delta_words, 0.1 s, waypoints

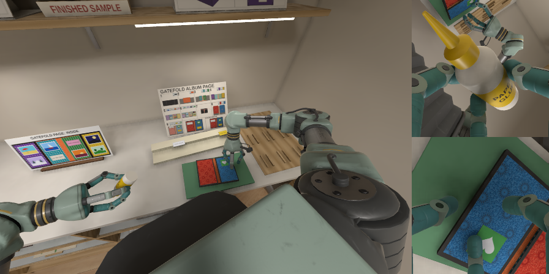R 142 639 375, 6 92 -39, -96 -5 -27, 51, tips 0 -34 147, 29 17 147, -31 10 146. L -253 429 164, 80 34 48, -48 -12 87, 35, tips 0 34 146, 18 -11 144, -17 -13 144. Base. Head -29 49. Camera 686, 0 75 66, 100 0 0

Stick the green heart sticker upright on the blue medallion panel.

R down 5 tipaway 0 open 2t500501500i500500500m500505501 L left 1 close 15t500471487i496516494m506520492 B500500500 E501500
